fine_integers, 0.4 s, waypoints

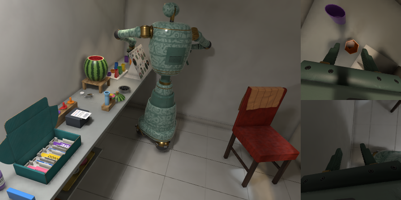R 305 -375 104, -12 -50 -86, -97 25 -1, 48. L 526 265 107, 31 -5 -95, -19 -98 -1, 57. Base. Camera -1792 732 888, 82 -27 -50, -26 -96 10
30458,-37485,10439,16397,-21215,4687,4811,52582,26548,10682,30648,-2937,4953,5672,0,0,0

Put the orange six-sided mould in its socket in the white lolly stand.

30466,-37486,10439,16397,-21216,4686,4811,53208,26084,5668,30658,-2951,4914,5672,14,-15,-1
